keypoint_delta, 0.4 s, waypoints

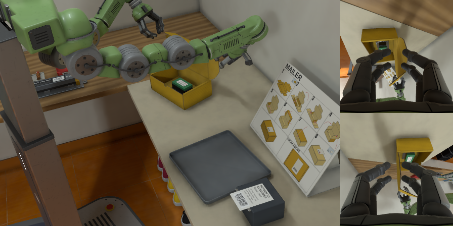R 130 928 1603, -42 77 49, -78 -3 -63, 24, tips 19 -20 147, 18 20 147, -18 20 147, -18 -20 147. L -153 911 1880, 50 81 -30, 73 -21 65, 24, tips 19 20 146, 18 -20 147, -18 -20 147, -18 19 147. Base. Camera 1134, -6 59 81, 99 10 0

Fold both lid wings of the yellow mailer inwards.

R500500500504500503497499497t500499500i500501499m500500500r500500500 L544523562480499451468479448t500500500i500500500m500500500r500501499 B500500500
